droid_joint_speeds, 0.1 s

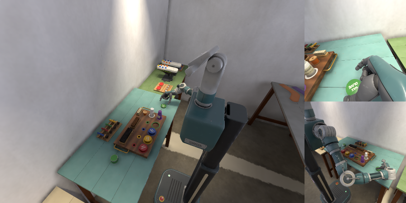R joints 159 138 -142 75 103 -71 -22, 360 -481 857, 14 73 -66, 98 -20 -1, 50, tips 15 2 125, 15 91 125, 6 43 74, -10 41 65, -21 40 59. Torso joints 753. Base. Camera 84 564 1754, 28 -71 -64, -92 -39 3

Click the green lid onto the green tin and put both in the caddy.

[-0.65, -0.25, -0.10, 0.76, -0.32, 0.81, 0.43, 0.48, 0.000, 0.000, 0.000, 0.000, 0.000, 0.000, 0.000, 0.000, 0.000, 0.000, 0.000, 0.000, -0.005, -0.011, 0.008, -0.002, 0.000, 0.000, 0.00]
